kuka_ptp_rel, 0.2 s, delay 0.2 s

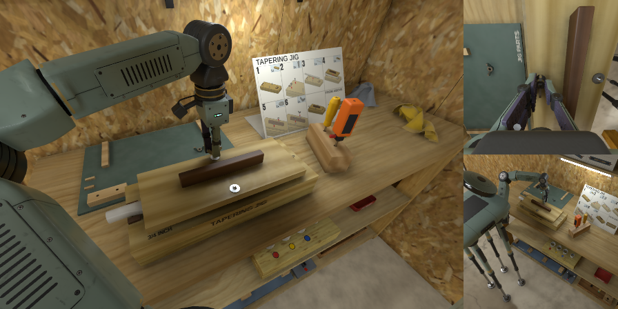R joints -38 118 74 106 58 96 -163, 622 -165 143, 0 0 -100, -100 1 0, 14. Torso joints 618. Base. Camera 233 -35 476, 68 -32 -66, -42 -91 0

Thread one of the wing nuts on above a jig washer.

PTP_REL {A1 0.02, A2 -0.01, A3 0.12, A4 0.09, A5 0.05, A6 -0.13, A7 -0.04}
GRIP(0.0)
